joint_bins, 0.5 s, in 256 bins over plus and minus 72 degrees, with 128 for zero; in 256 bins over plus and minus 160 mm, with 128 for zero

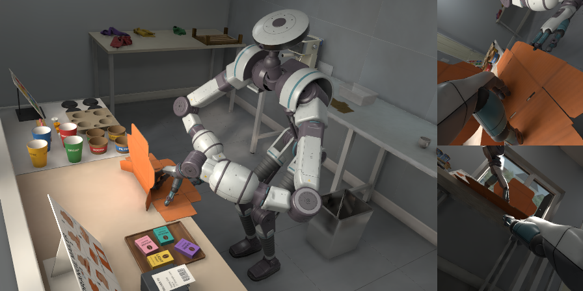R joints 65 41 -109 116 -60 -97 111, 497 -87 623, 75 -3 -66, 66 -2 75, 0, tips 84 118 99, 33 100 130, 7 105 138. L joints 68 43 -48 110 67 -58 -53, 699 81 774, 43 -4 -90, 3 100 -3, 95, tips 21 0 153, 29 -115 155, 6 -116 154. Torso joints 386. Base. Camera 1297 1309 1784, -50 -72 -48, -85 52 11

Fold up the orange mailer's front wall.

131 131 129 138 132 128 123 0 128 128 128 128 128 128 128 128 128 128 128 128 128 128 128 128 203 128 128 128 129 127 128 128 128 128 128 128 128 128
